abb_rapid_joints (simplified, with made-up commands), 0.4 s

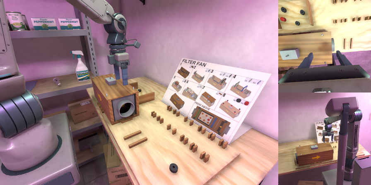R joints 59 7 73 120 -8 58 20, 428 61 224, 1 1 -100, -4 -100 -1, 80. Torso joints 592. Base. Camera 210 -458 416, 46 78 -42, 85 -53 -4
MoveAbsJ [59.1,7.0,72.6,119.5,-7.6,58.0,19.6], v10, fine, tool0;
g_MoveTo 79.6;
Set_torso [591.5];
Set_base [0.0,0.0,0.0];

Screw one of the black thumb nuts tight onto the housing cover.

MoveAbsJ [71.6,5.4,67.9,119.7,-5.8,57.9,1.4], v300, fine, tool0;
Set_base [-0.1,0.0,0.0];
